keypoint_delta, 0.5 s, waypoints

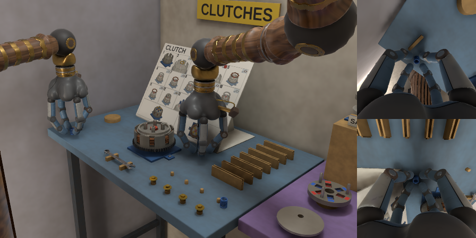R 74 462 945, -1 100 0, -100 -1 1, 28, tips 0 -24 179, 24 0 179, 0 24 178, -24 0 179. L -351 461 1088, 1 100 0, 74 0 68, 31, tips 0 25 179, 26 0 179, 0 -26 179, -26 0 179. Base. Camera 1307, 0 36 93, 100 -1 0

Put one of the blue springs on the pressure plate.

R499500501494499497509500498t500505500i495500500m500496500r505500500 L501499501494502496501500502t500499500i497500500m500503500r502500500 B500500500
